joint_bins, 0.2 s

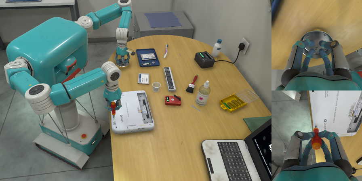R joints 102 49 -72 85 101 -96 72, 534 -164 879, 2 0 -100, 97 -24 2, 17, tips 0 -16 121, 14 0 122, 0 14 122, -16 0 122. L joints 81 87 -70 140 -85 81 16, 333 292 775, 0 0 -100, 58 -82 0, 22, tips 0 17 123, 18 0 123, 0 -18 123, -18 0 123. Torso joints 253. Base. Camera 921 -764 1674, -30 65 -69, 90 44 3

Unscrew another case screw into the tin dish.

132 129 119 127 132 133 215 4 128 128 128 128 128 128 128 128 128 128 128 128 127 127 127 128 126 127 128 44 128 128 128 128 128 128 128 128 128 128 128 128 130 128 128 128
